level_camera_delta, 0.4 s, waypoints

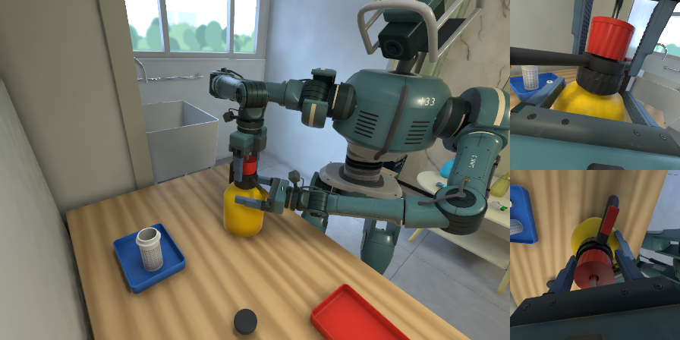R 1 336 580, -1 100 0, 53 1 85, 70. L 1 394 579, -97 -1 24, 24 0 97, 107. Base. Camera 534, 4 50 87, 100 -7 0

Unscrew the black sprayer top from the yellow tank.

R500500500 L500505500500500500493
